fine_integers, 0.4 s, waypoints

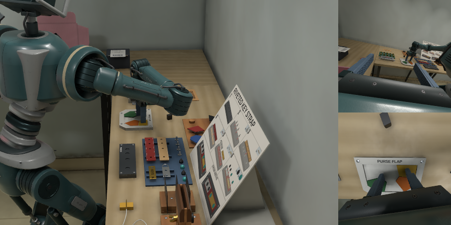R 388 -160 25, 1 2 -100, -57 -82 -2, 57. L 307 377 263, 55 -83 -7, -83 -56 3, 110. Base. Camera -1020 -1356 882, 73 55 -41, 60 -80 1
38786,-15991,2495,-29757,9366,-63,5728,30734,37693,26332,17009,-8721,15571,11000,0,0,0

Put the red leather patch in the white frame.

39015,-16763,5975,-29703,9122,-376,5425,30734,37692,26337,17008,-8720,15572,11000,-5,-1,0
